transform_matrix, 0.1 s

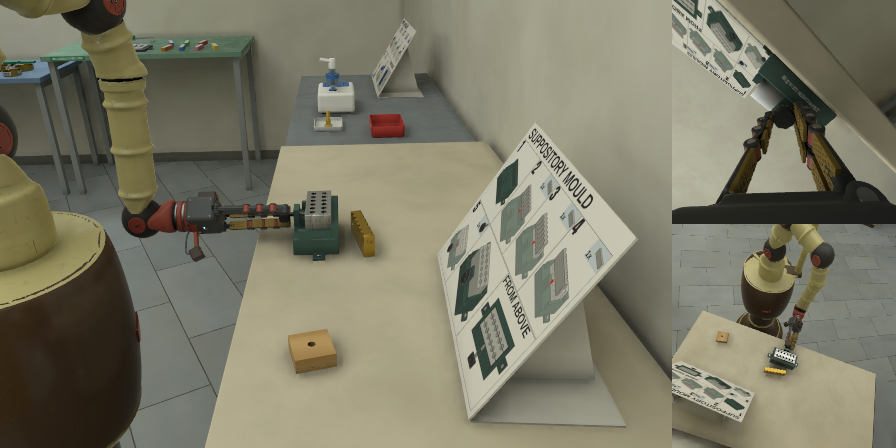R 498 122 938, 95 -32 1, 24 67 -70, 31. Base. Camera 280 -896 1426, 28 85 -45, 95 -33 -2
matrix: -0.218 0.236 0.947 0.498 -0.668 0.672 -0.321 0.122 -0.712 -0.702 0.011 0.938; gripper: 0.031
base: 0.000 0.000 0.000

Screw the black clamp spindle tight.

matrix: -0.139 0.292 0.946 0.497 -0.406 0.855 -0.323 0.120 -0.903 -0.429 0.000 0.934; gripper: 0.043
